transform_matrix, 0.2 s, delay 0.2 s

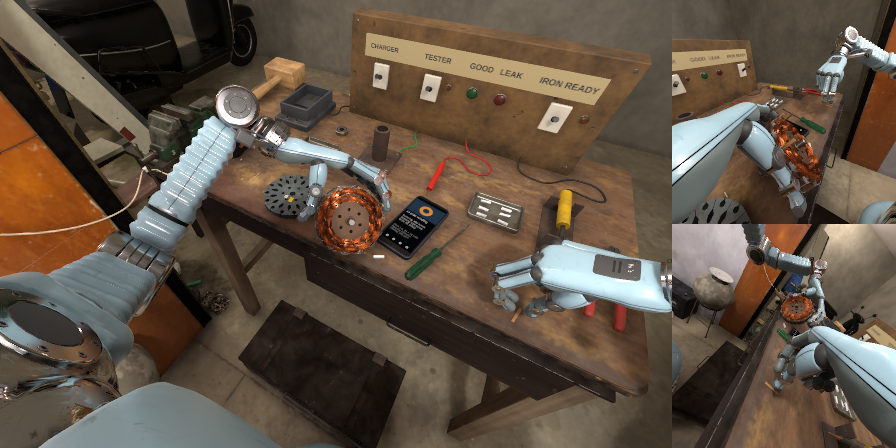R 473 -103 798, 0 -2 -100, 10 100 -2, 11, tips 16 73 127, 25 101 127, 7 102 127, -9 63 70, -21 61 61. L 486 210 823, -45 -37 -81, -66 75 3, 108, tips 16 -13 121, 25 -165 121, 7 -165 122, -11 -166 117, -28 -163 96. Camera 156 39 1223, 56 32 -76, 50 -87 0
right matrix: -0.995 0.098 -0.005 0.473 0.098 0.995 -0.020 -0.103 0.003 -0.020 -1.000 0.798; gripper: 0.011; thumb: 0.016 0.073 0.127; index: 0.025 0.101 0.127; middle: 0.007 0.102 0.127; ring: -0.009 0.063 0.070; little: -0.021 0.061 0.061
left matrix: -0.597 -0.664 -0.449 0.486 -0.553 0.747 -0.369 0.210 0.581 0.028 -0.813 0.823; gripper: 0.108; thumb: 0.016 -0.013 0.121; index: 0.025 -0.165 0.121; middle: 0.007 -0.165 0.122; ring: -0.011 -0.166 0.117; little: -0.028 -0.163 0.096

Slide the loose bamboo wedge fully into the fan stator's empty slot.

right matrix: -0.995 0.097 -0.005 0.473 0.097 0.995 -0.019 -0.103 0.003 -0.020 -1.000 0.800; gripper: 0.016; thumb: 0.016 0.072 0.127; index: 0.025 0.104 0.127; middle: 0.007 0.104 0.127; ring: -0.009 0.063 0.071; little: -0.020 0.061 0.063
left ring: -0.011 -0.165 0.117
